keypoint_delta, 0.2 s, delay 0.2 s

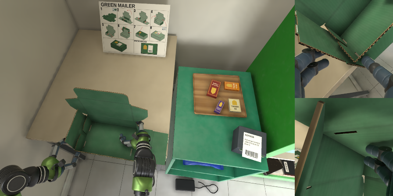R -122 824 287, -56 56 62, -60 25 -76, 77, tips 0 -51 145, 12 44 145, -12 42 146. L -364 765 186, 26 53 81, 50 64 -58, 58, tips 0 39 146, 12 -38 147, -12 -33 146. Base. Camera 859, -3 87 49, 100 4 0

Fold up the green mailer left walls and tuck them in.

R497518498501502498510508505t500503501i500498502m500500500 L541505491456476537496481500t500492500i500504500m500504500 B500500500
